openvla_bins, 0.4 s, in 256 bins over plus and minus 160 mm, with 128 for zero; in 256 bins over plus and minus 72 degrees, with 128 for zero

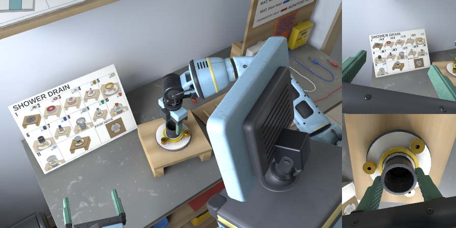R 8 46 1175, 1 65 76, 64 58 -51, 57. L -203 217 778, -36 -66 66, 90 -6 43, 110. Base. Camera 1910, -1 -65 -76

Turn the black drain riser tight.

128 127 128 127 130 130 159 128 128 128 128 128 128 255 128 128 128
